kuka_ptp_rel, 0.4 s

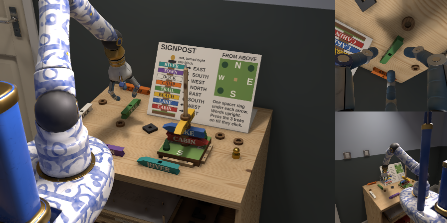R joints -32 42 -28 102 33 29 -106, 588 85 889, 25 -1 -97, -1 100 -1, 54, tips 0 -35 146, 30 17 147, -31 18 147. Torso joints 558. Base. Camera -708 -616 1666, 80 32 -51, 37 -93 -2

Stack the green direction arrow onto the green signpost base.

PTP_REL {A1 -1.24, A2 10.66, A3 -0.24, A4 -12.01, A5 -0.76, A6 0.65, A7 6.43}
GRIP(53.9)
